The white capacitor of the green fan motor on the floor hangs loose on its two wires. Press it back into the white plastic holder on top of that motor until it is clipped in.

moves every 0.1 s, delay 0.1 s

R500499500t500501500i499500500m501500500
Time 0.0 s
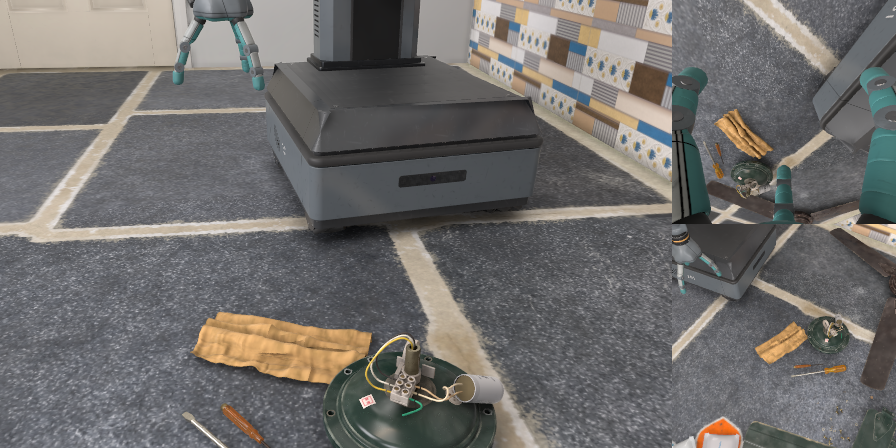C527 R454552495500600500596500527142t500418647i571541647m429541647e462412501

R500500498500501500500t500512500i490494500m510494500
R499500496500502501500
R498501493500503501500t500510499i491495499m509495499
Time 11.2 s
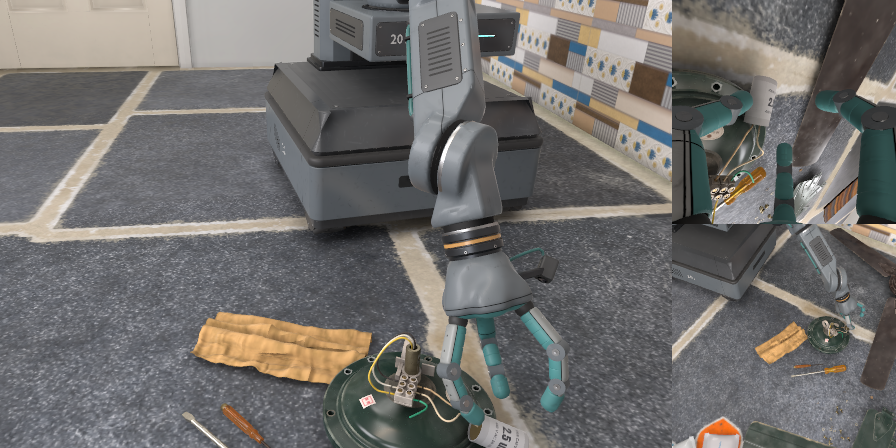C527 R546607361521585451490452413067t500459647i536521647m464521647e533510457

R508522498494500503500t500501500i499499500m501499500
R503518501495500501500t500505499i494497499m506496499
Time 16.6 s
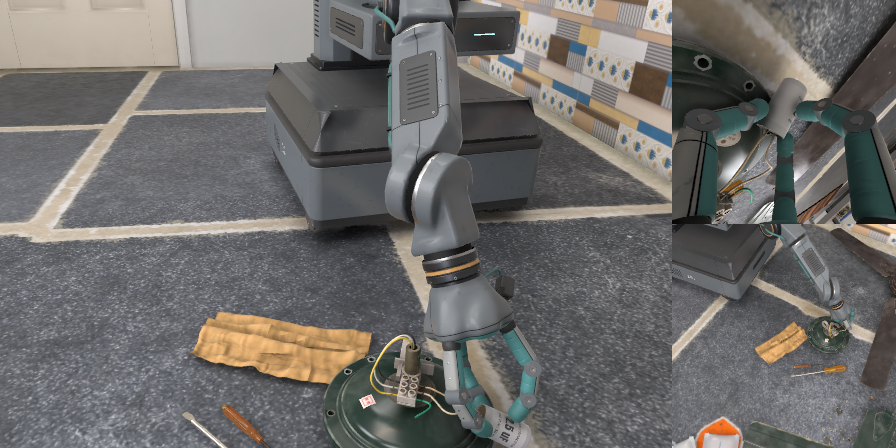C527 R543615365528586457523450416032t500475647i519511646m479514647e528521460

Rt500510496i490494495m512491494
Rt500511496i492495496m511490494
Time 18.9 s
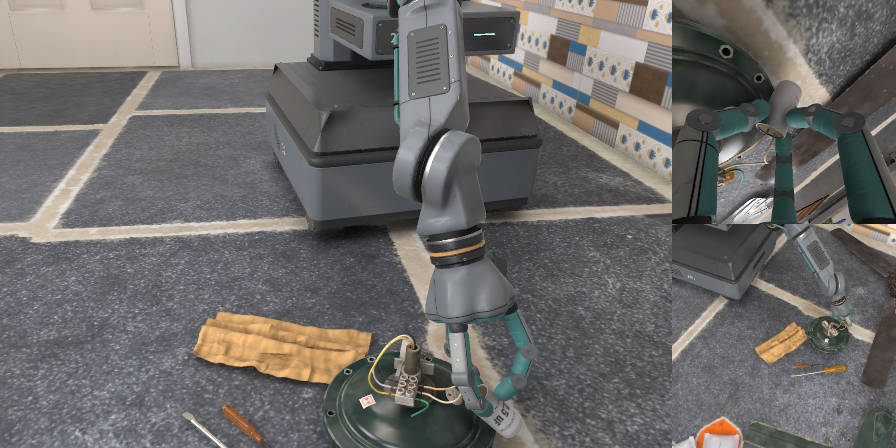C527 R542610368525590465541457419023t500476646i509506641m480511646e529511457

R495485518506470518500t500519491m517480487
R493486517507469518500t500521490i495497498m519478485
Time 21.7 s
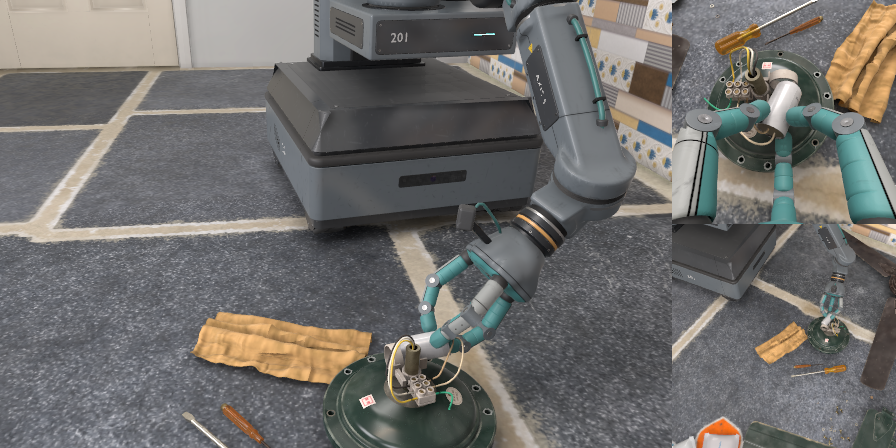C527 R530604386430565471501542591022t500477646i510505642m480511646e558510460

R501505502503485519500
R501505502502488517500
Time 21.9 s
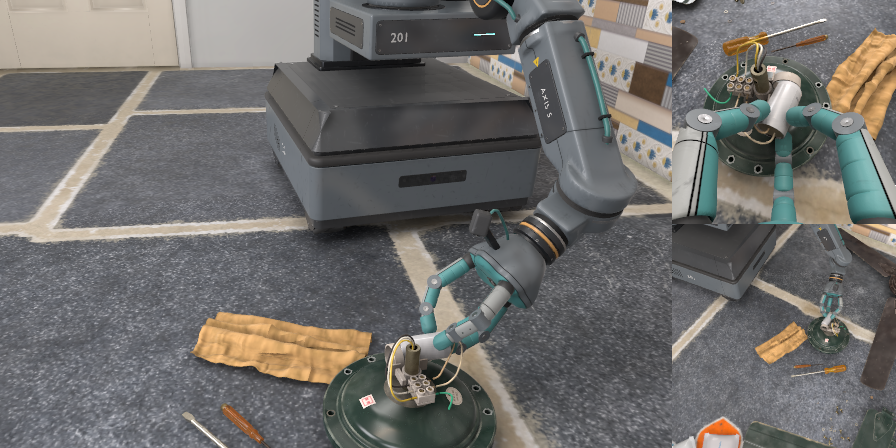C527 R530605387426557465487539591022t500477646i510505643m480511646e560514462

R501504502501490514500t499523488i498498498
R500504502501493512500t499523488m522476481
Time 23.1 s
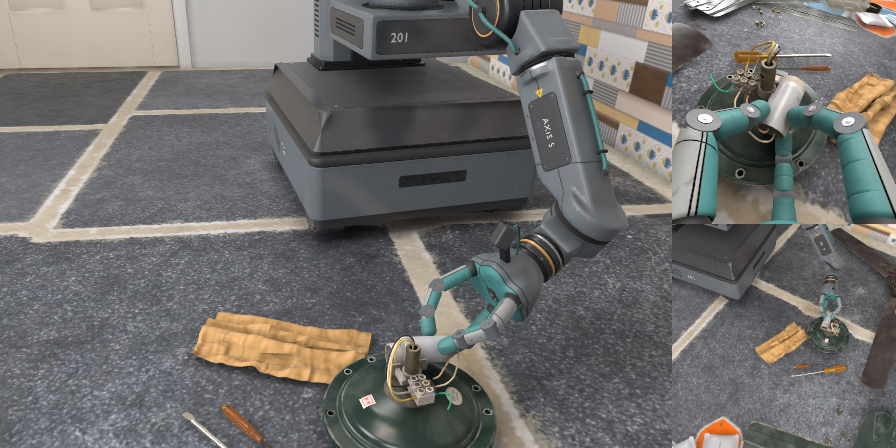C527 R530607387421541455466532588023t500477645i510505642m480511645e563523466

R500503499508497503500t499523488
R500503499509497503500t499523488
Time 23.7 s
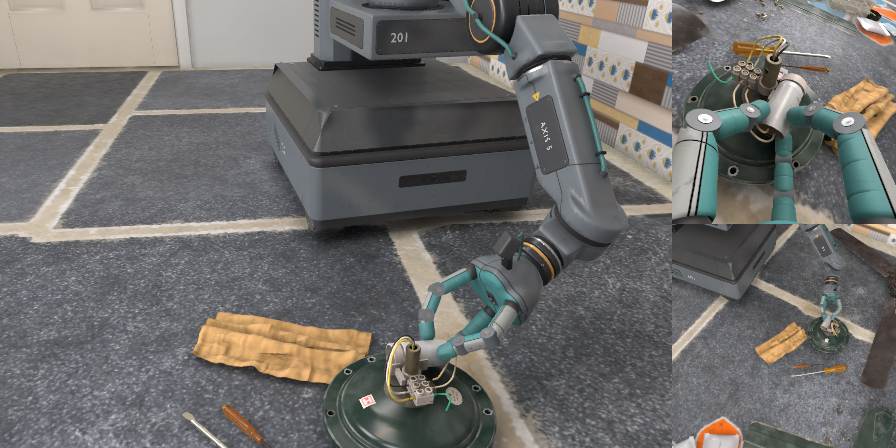C527 R529608387421542456462521590023t500477645i510506642m480511645e562525466

R499503499t499523488
R499503499t499523488
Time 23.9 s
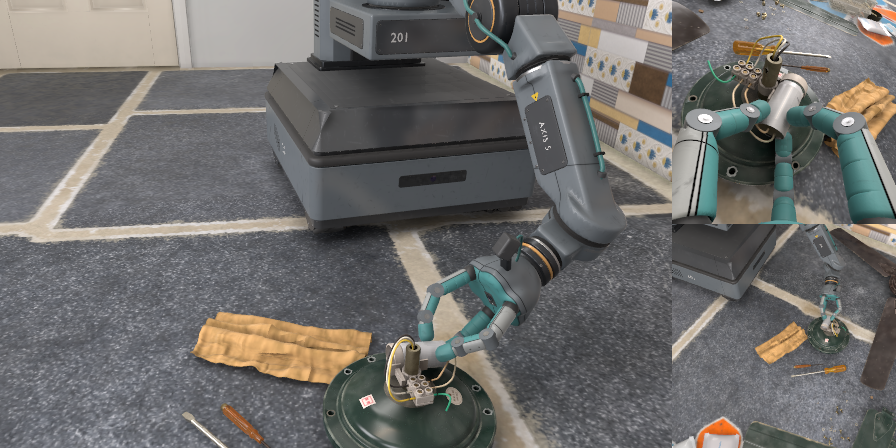C527 R529608387421543456461521590023t500477645i510506642m480511645e562525466

R498501498500500497500t499523488
R497498498501500494500t499523488
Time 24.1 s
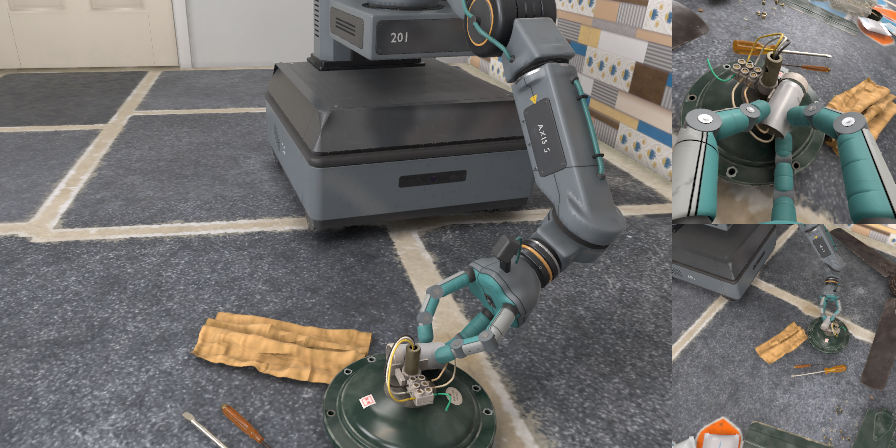C527 R529609387421543456462521590023t500477645i511506642m480511645e561526467

R495495498501500492500t499523488
R494494498500499490500t499523488
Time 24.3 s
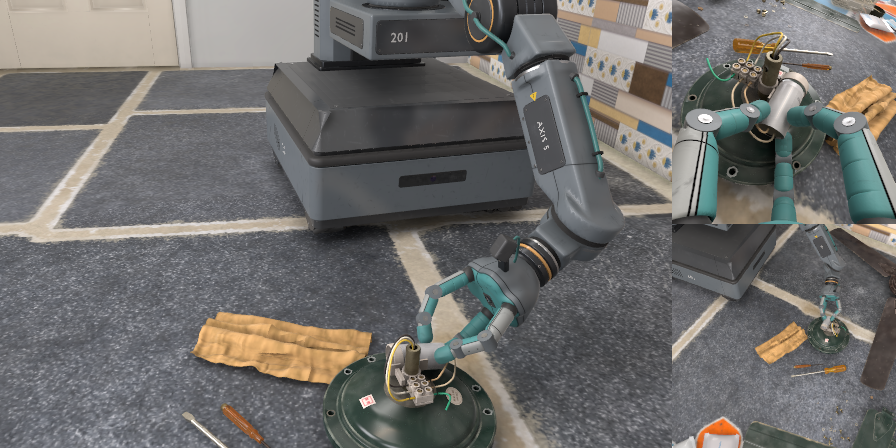C527 R529609386422545456462522590023t500477645i511506642m480511645e561525466

R493493499497499489500t499523488i497498499
R493493500495499488500t499523488
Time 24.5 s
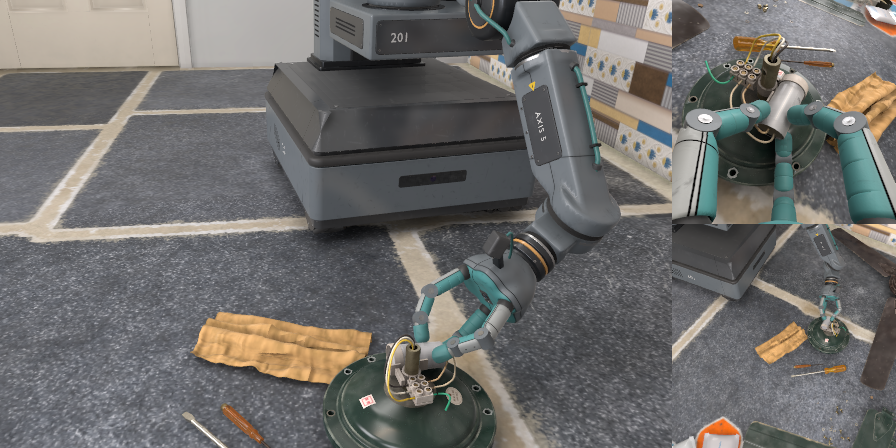C527 R528608386424549456463524590023t500477645i512506643m480511645e560520464

R495494501495500491500t499523488
Rt499523488
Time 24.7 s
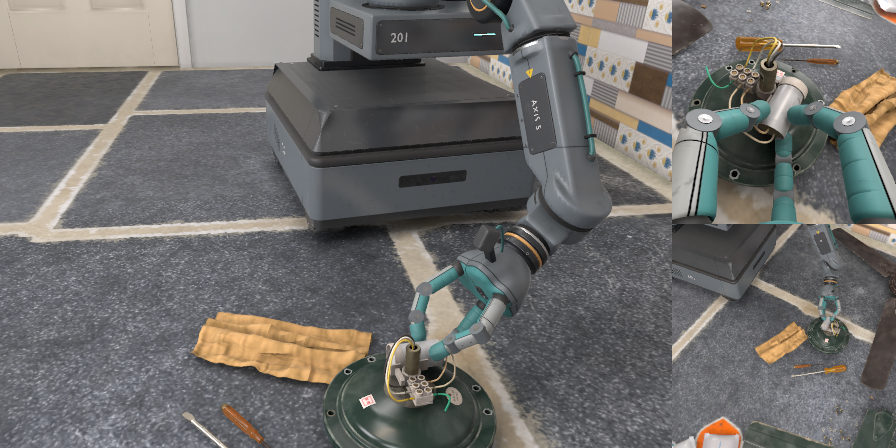C527 R527607386428552454464529589023t500477645i512506643m480511645e559514462

Rt499523488
Rt499523488
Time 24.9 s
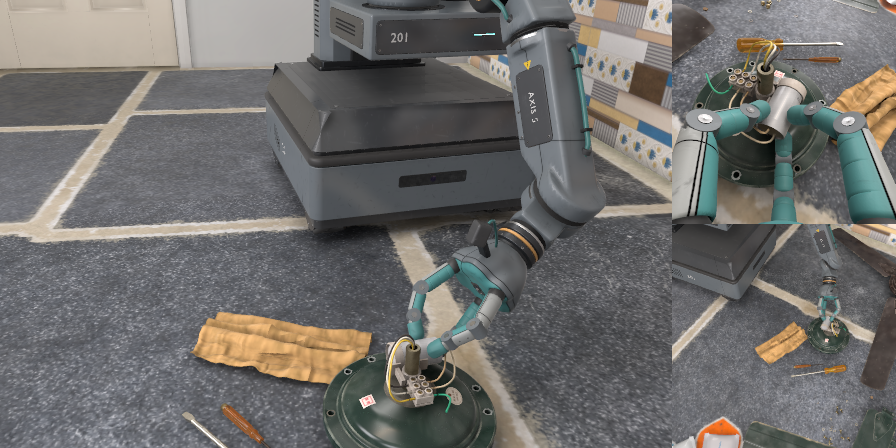C527 R527607386429553453465531588023t500477645i511505643m480511645e559510460

Rt499523488
R500499500t499523488
R500499500500500499500t499523488
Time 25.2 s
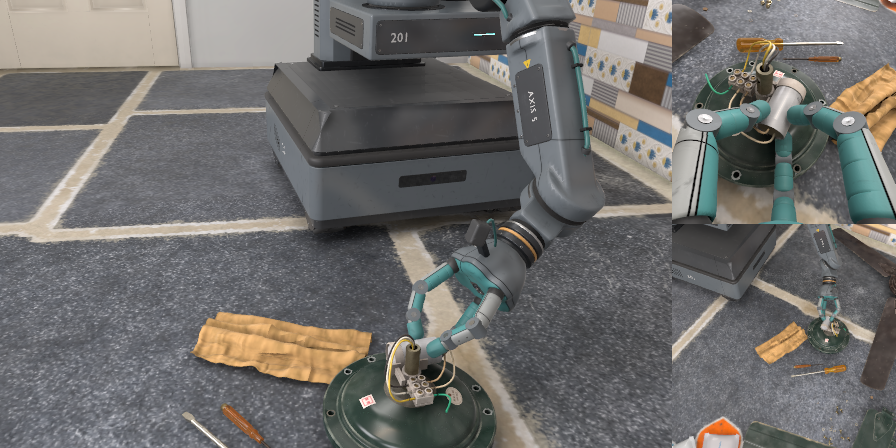C527 R527607386429553453465531588023t500477645i511505643m480511645e559510460

R498498499t499523488
R496498499500500498500t499523488
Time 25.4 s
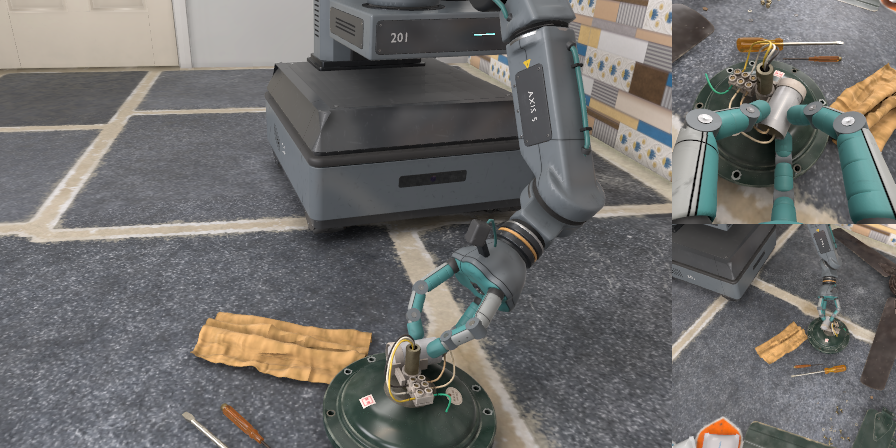C527 R527607386429554454466531588023t500477645i511505643m480511645e559510460

R494498499500500498500t499523488i497499499
R494498498t499523488
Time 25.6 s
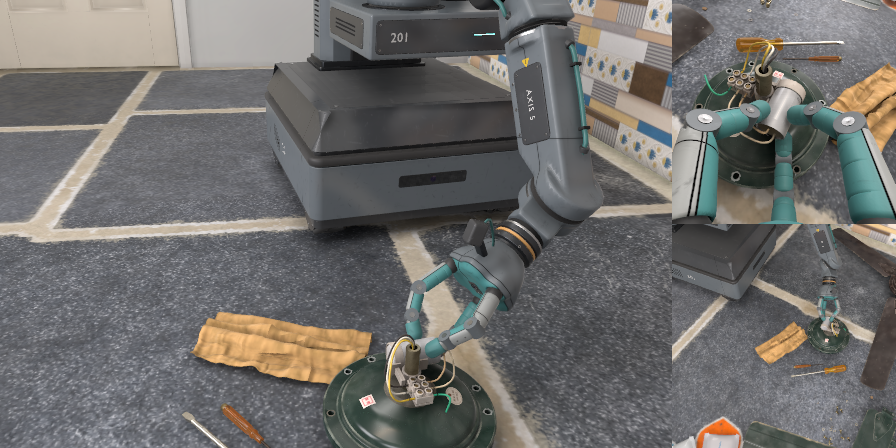C527 R526607386430554454466532589023t500477645i511505643m480511645e558509460

R494499498t499523488
R493499498t499523488i496499498
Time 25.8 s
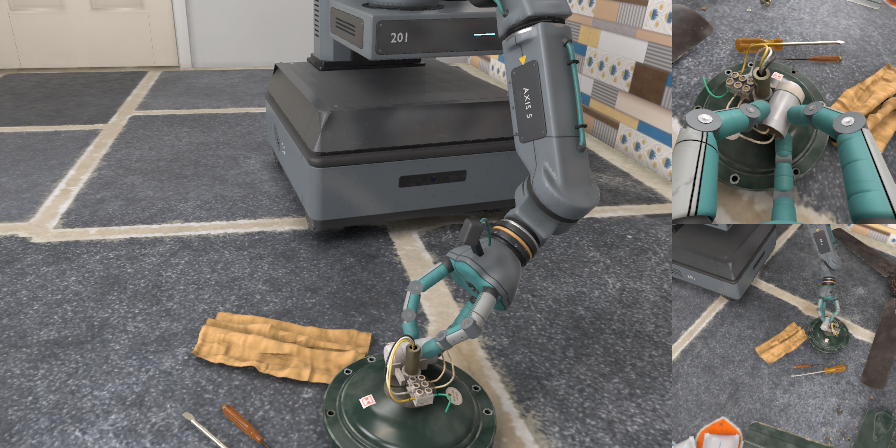C527 R525607386430555454466532588023t500477645i511505643m480511645e557509460

R493499498t499523488
R493499498t499523488
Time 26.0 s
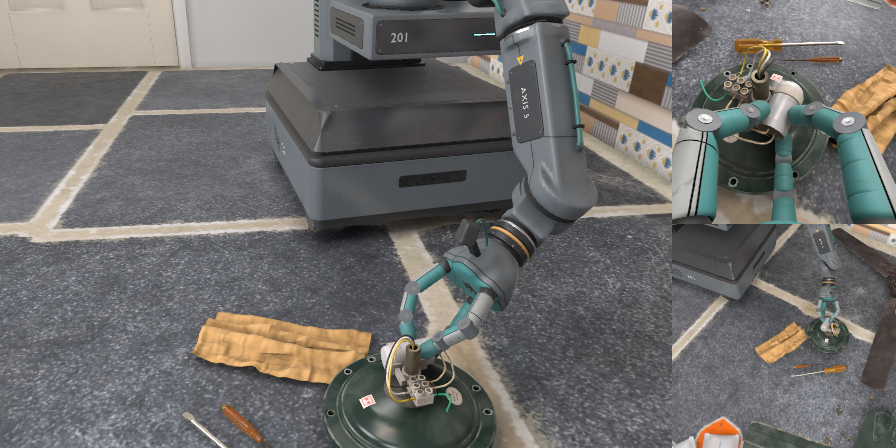C527 R524607386431555454466532589023t500477645i511506643m480511645e557509459

R495499499t499523488
Rt499523488
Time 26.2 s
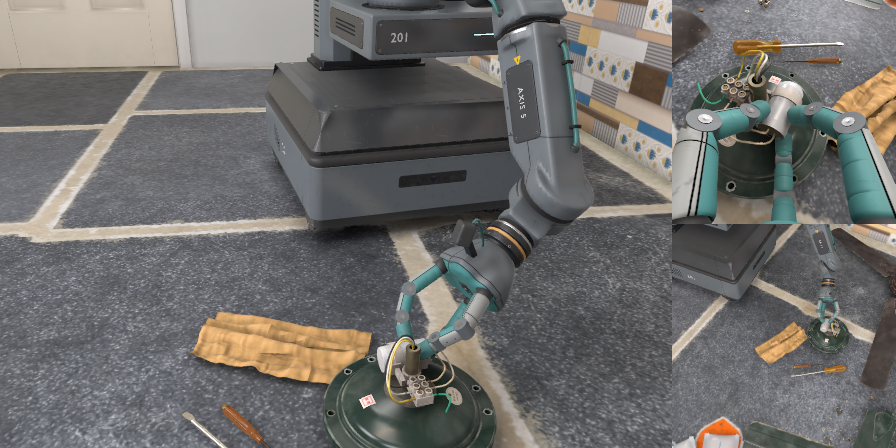C527 R523607385430555454466532589023t500477645i511506643m480511645e556509459

R500499500t499523488
R502499500t499523488
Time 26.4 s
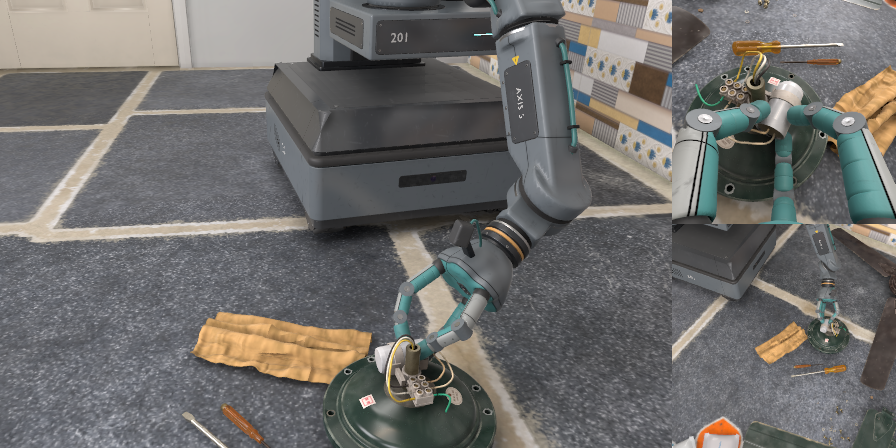C527 R523607385431555454466532589023t500477645i511506643m480511645e555509459

R504499501t499523488
R505499501t499523488
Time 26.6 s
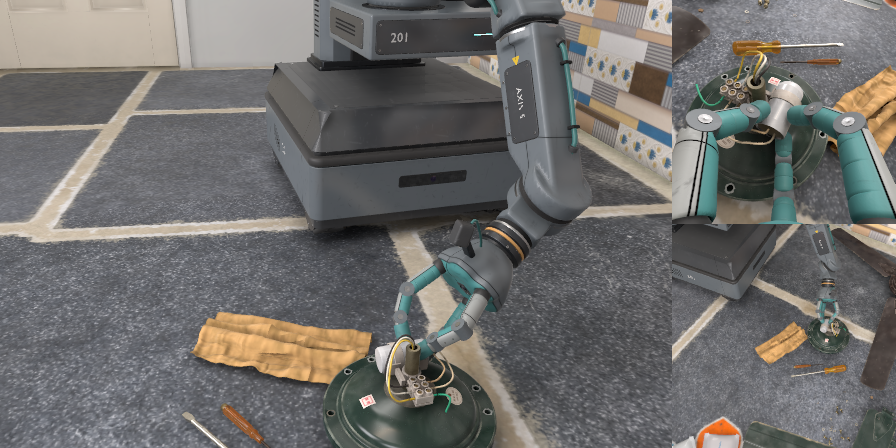C527 R523607385430555454466532589023t500477645i511506643m480511645e555509459

R505499501t499523488
R505499501t499523488
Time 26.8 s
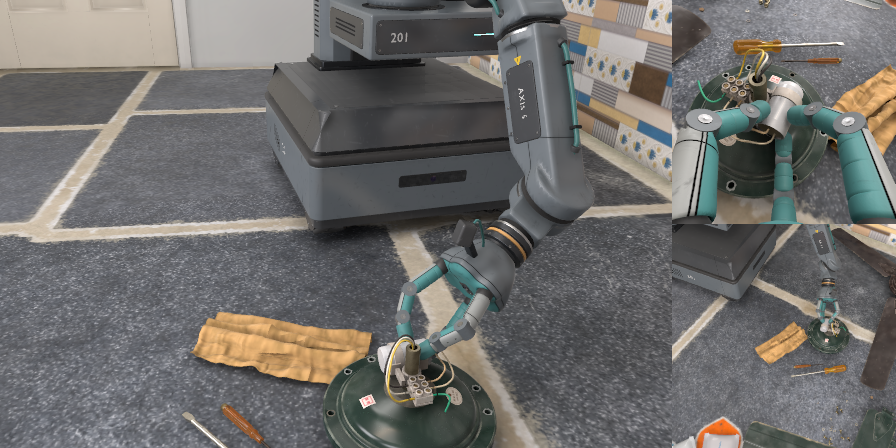C527 R524607385430555454466532589023t500477645i511506643m480511645e556509459

Rt499523488
Rt499523488
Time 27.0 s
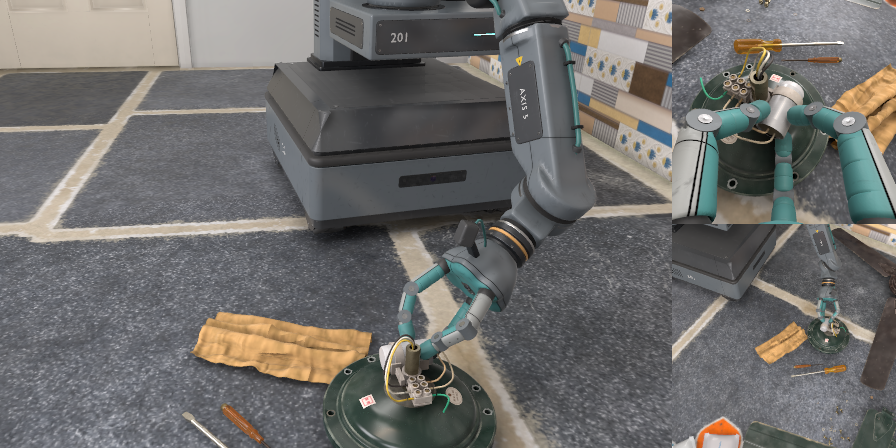C527 R524607386430555454466532589023t500477645i511506643m480511645e557509460

Rt499523488i496499499
Rt499523488
Rt499523488
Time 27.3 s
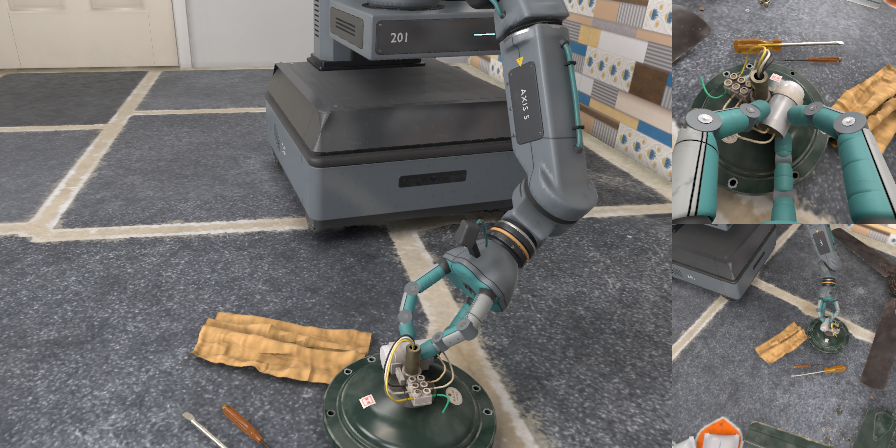C527 R524607386430555454467532589023t500477645i511506643m480511645e557509460

Rt499523488
Rt499518492i497500499m520484488
R501498500t500506498i499500500m506493497
Rt500499500i501501500m499500500
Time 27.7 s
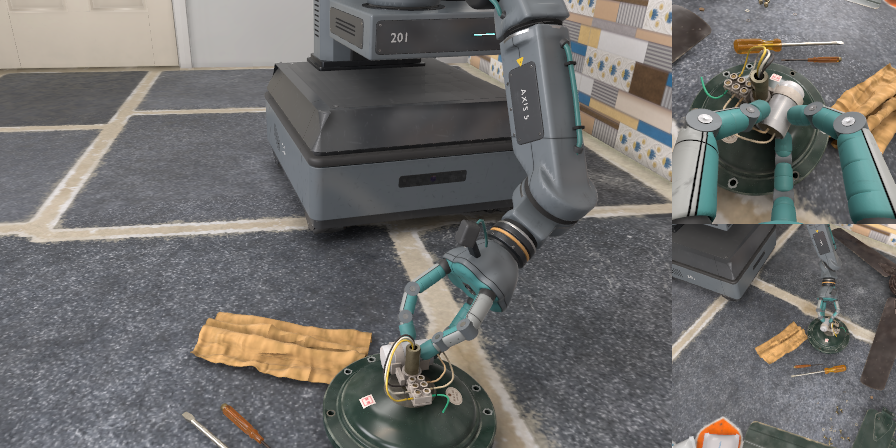C527 R524607386430555454467532589023t500477646i511506643m480511646e557509460

R500498500t500497500i503502500m497501500
Rt500495500i505503501m496502500
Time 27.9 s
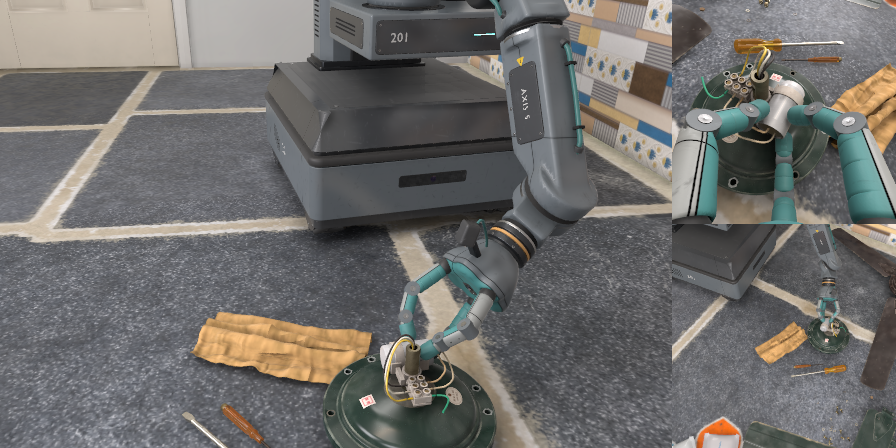C527 R525607386430555454466532589026t500475646i512506643m478513646e557509460

R498499500
Rt500499499i503501500
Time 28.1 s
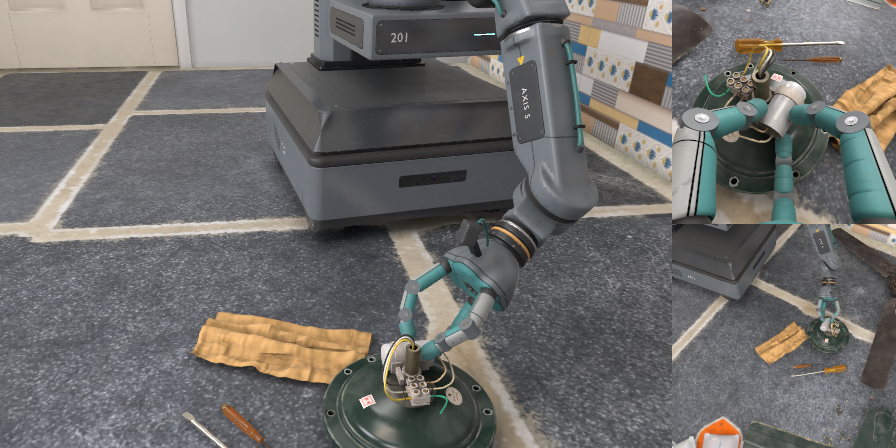C527 R525607386430555454466532588030t500473646i514507643m477513646e557509460

Rt500501500i504502501
R500499500t500496500i511506502m496502500
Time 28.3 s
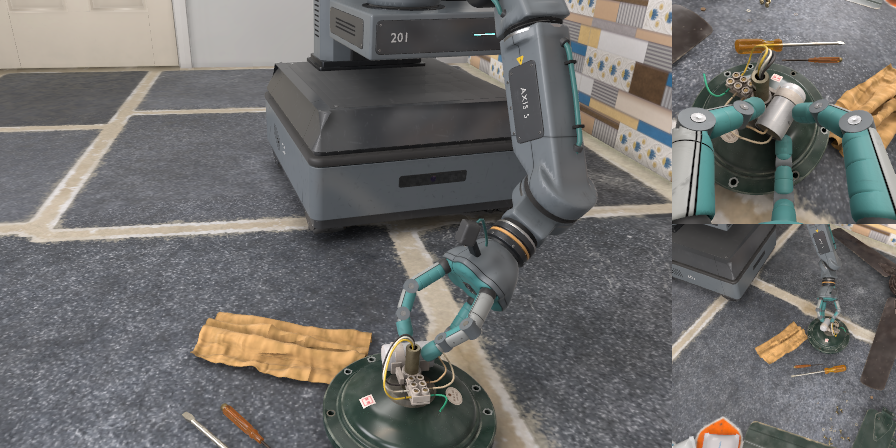C527 R524607386431555454466532588034t500471646i516509644m475514646e557509459

R502499501t500489501i516510503m491505501
R505498502i514509502m492505500
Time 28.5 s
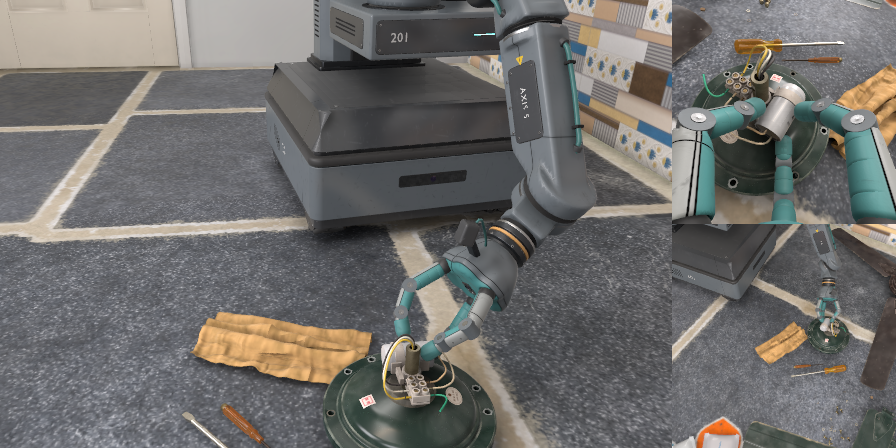C527 R524607386431555454466532588038t500471646i519510644m474515646e556509459

R510495505
R515492508
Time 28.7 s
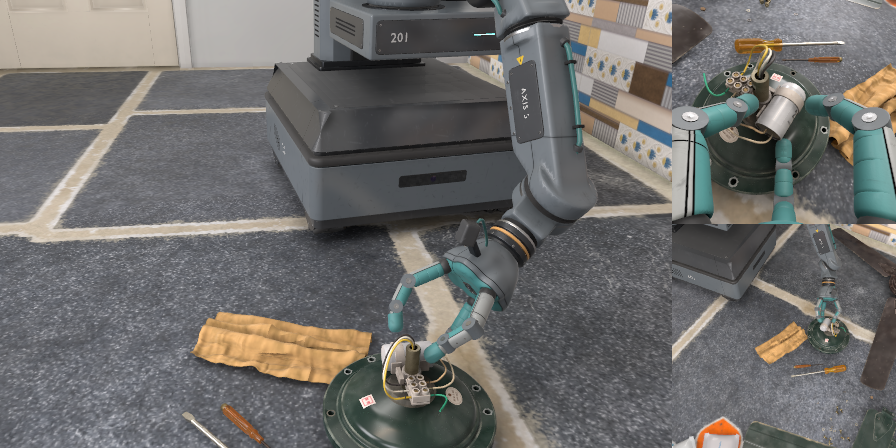C527 R525607386431555454466532588056t500463646i530517646m468518647e557509460

R519485513i502501500m499501500
R520478517
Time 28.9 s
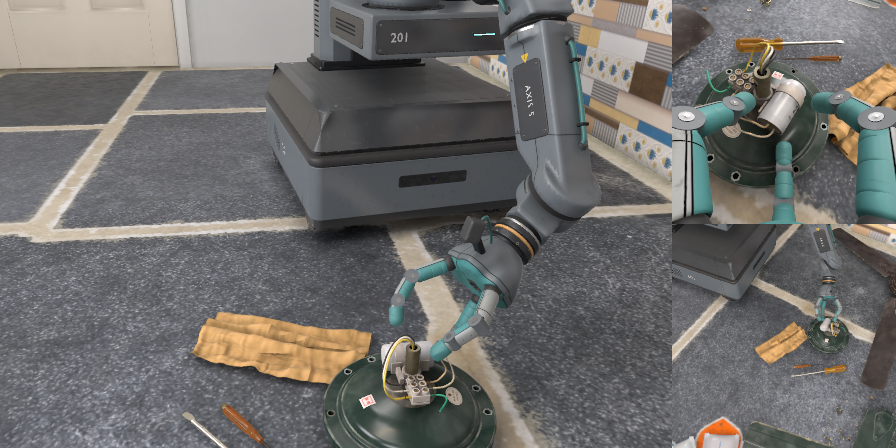C527 R527606387431555453466532588061t500461647i533519646m466519646e559506460

R518468522
R515463524
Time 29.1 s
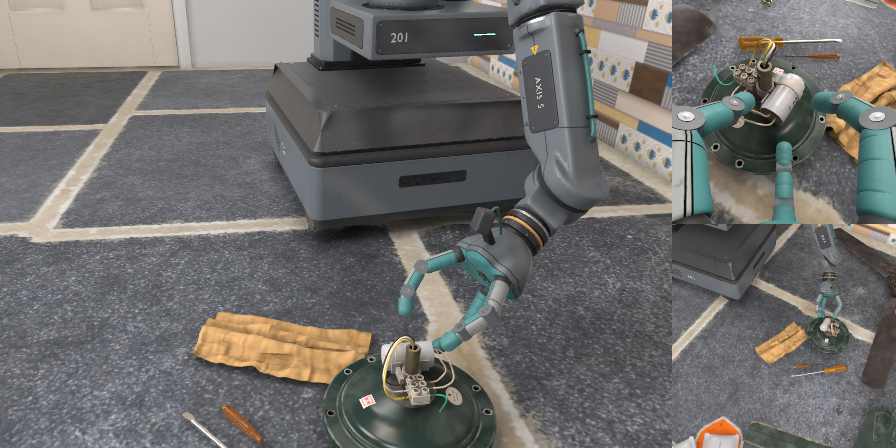C527 R530603389431555453466532588062t500461647i533519646m466519646e561503460

R510464523
R506469519
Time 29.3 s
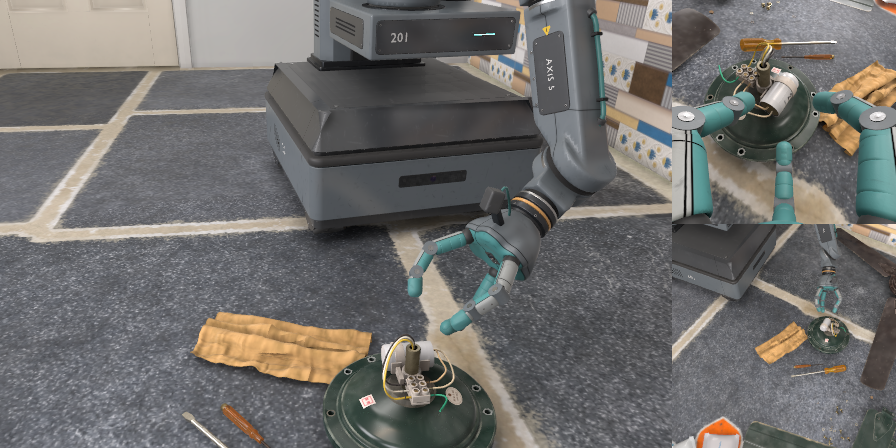C527 R532598392431555453466532588062t500461647i534519646m466520646e564496459

R503479512
hold
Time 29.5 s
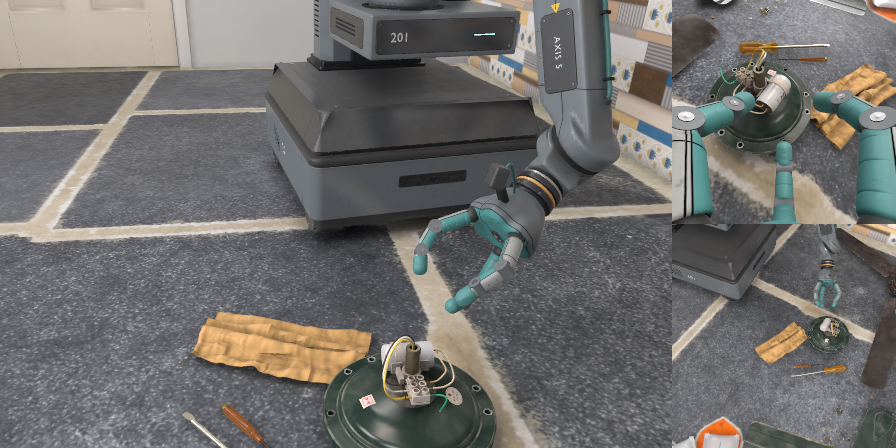C527 R534593396431555453466532588062t500461647i534519646m466520646e565489460

R500495503
hold
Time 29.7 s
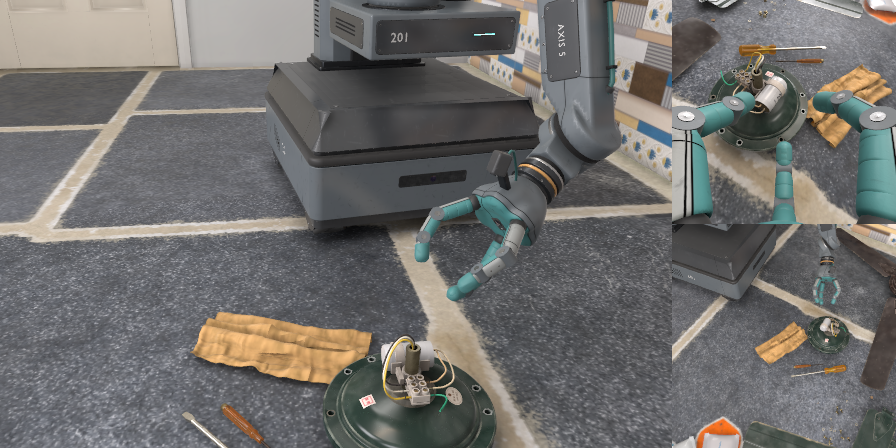C527 R534591397431555453466532588062t500461647i534519646m466520646e566486460

hold
hold
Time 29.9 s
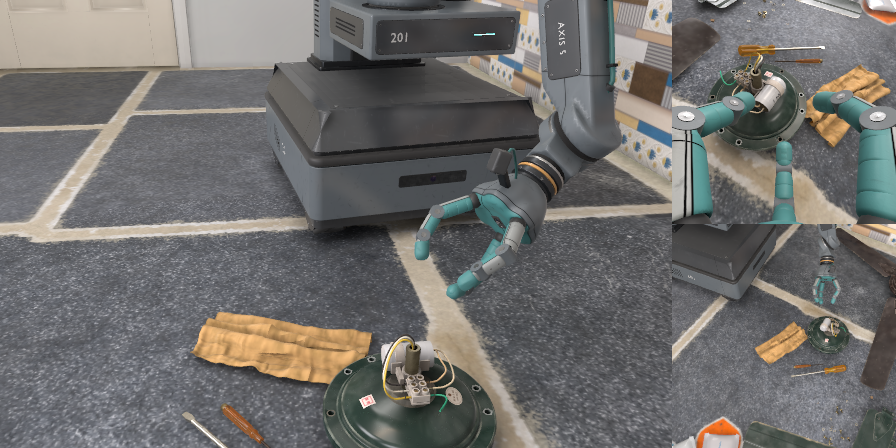C527 R534590398431555453466532588062t500461647i534519646m466520646e566485460

hold
hold
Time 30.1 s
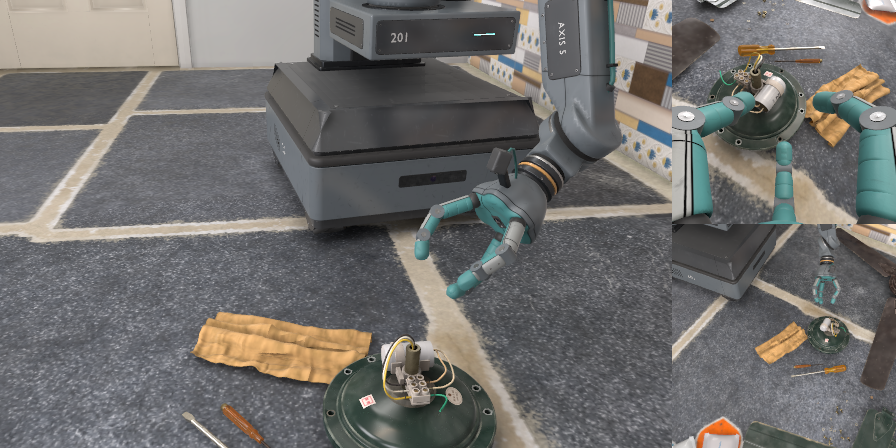C527 R534590398431555454466532588062t500461647i534519646m466520646e566485460

hold
hold
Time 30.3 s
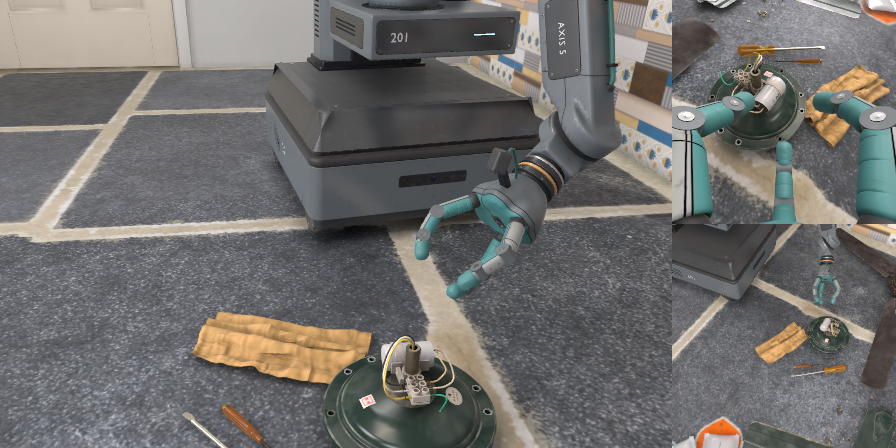C527 R534590398431555454466532588062t500461647i534519646m466520646e566485460

hold
hold
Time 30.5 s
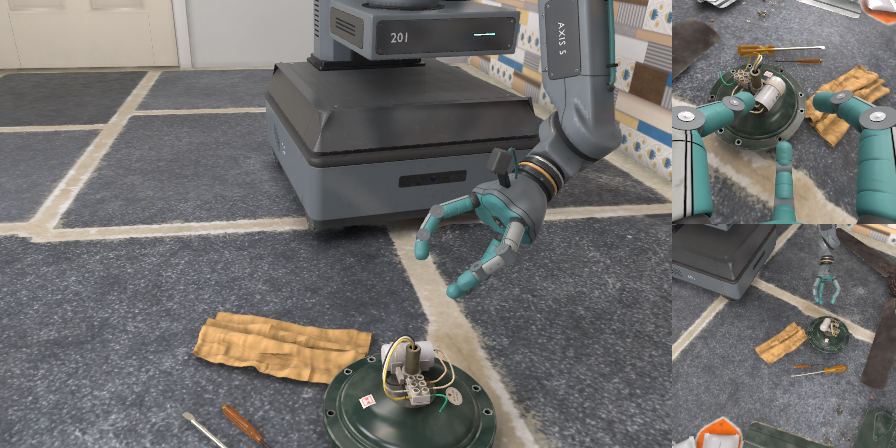C527 R534590398431555454466532588062t500461647i534519646m466520646e566485460

done
